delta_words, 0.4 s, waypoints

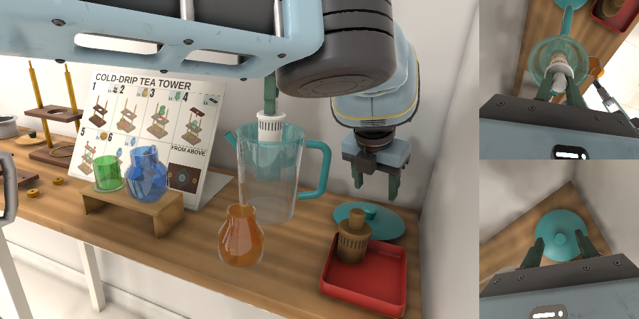R 279 323 590, 27 93 24, 70 -1 -71, 61. L 63 165 637, 0 100 -1, -26 -1 -97, 26. Base. Camera 412, 0 41 91, 100 0 0

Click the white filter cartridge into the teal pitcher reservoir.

R up 1 tipaway 0 L down 60 away 1 ccw 1 close 26 B500500500
